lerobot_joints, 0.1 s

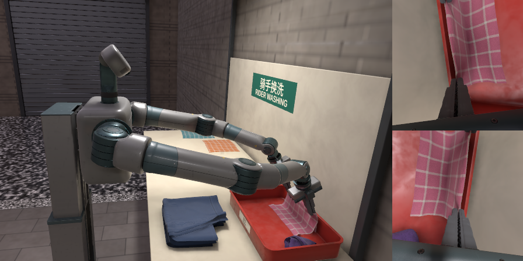R joints 80 18 -92 50 -105 53 -55, 903 -156 100, 46 13 -88, 88 0 47, 2. L joints 81 5 -95 42 -106 53 -49, 903 37 102, 47 -12 -88, -88 0 -47, 3. Torso joints 752. Base. Camera 168 -1086 775, 20 94 -29, 98 -20 4
{"right_j1.pos": 79.8, "right_j2.pos": 17.8, "right_j3.pos": -91.7, "right_j4.pos": 49.9, "right_j5.pos": -105.1, "right_j6.pos": 52.7, "right_j7.pos": -54.6, "right_grip.pos": 2, "left_j1.pos": 80.8, "left_j2.pos": 4.9, "left_j3.pos": -94.9, "left_j4.pos": 41.6, "left_j5.pos": -105.5, "left_j6.pos": 53.0, "left_j7.pos": -48.6, "left_grip.pos": 2, "t1.pos": 751.8, "forward.pos": 0.0, "left.pos": 0.0, "turn_left.pos": 0.0}

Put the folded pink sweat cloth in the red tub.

{"right_j1.pos": 79.7, "right_j2.pos": 17.7, "right_j3.pos": -91.7, "right_j4.pos": 49.9, "right_j5.pos": -105.2, "right_j6.pos": 52.6, "right_j7.pos": -54.5, "right_grip.pos": 3, "left_j1.pos": 80.7, "left_j2.pos": 4.9, "left_j3.pos": -94.9, "left_j4.pos": 41.6, "left_j5.pos": -105.6, "left_j6.pos": 52.9, "left_j7.pos": -48.5, "left_grip.pos": 1, "t1.pos": 751.8, "forward.pos": -0.1, "left.pos": 0.0, "turn_left.pos": 0.0}
